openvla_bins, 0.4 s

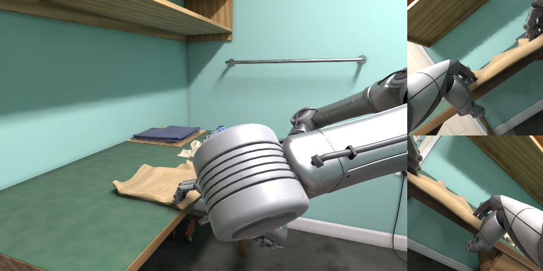R 58 147 924, -58 69 44, -71 -69 14, 65, tips 12 10 134, 25 90 135, 6 91 135, -12 91 131. L -29 197 732, -56 68 48, 69 70 -19, 67, tips 12 -8 134, 24 -92 136, 6 -91 135, -11 -91 131. Base. Camera 1171, -1 -97 -25

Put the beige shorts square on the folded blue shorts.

125 125 129 128 128 128 126 129 132 128 128 124 128 128 123 128 128 123 128 125 125 128 128 128 128 135 128 125 128 128 133 128 128 133 128 128 133 128 128 128 128
